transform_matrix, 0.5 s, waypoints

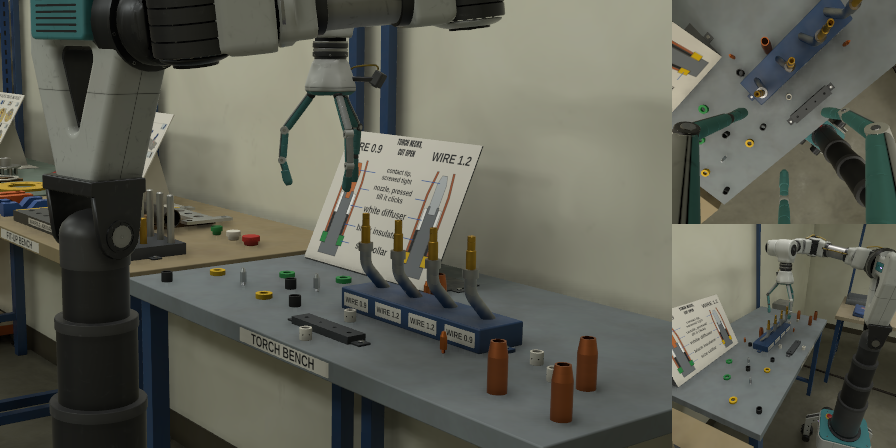R 443 -48 241, 0 0 -100, -99 -14 1, 126, tips 0 -69 200, 60 35 200, -60 35 200. Base. Camera -884 -1366 482, 70 69 -17, 70 -71 1
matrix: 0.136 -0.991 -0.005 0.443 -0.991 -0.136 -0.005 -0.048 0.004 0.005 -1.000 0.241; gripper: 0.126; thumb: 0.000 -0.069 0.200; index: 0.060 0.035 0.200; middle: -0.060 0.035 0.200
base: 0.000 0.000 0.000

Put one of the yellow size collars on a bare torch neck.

matrix: 0.304 -0.953 0.001 0.453 -0.953 -0.304 0.001 0.051 -0.001 -0.001 -1.000 0.147; gripper: 0.084; thumb: 0.000 -0.046 0.200; index: 0.041 0.023 0.200; middle: -0.041 0.023 0.200
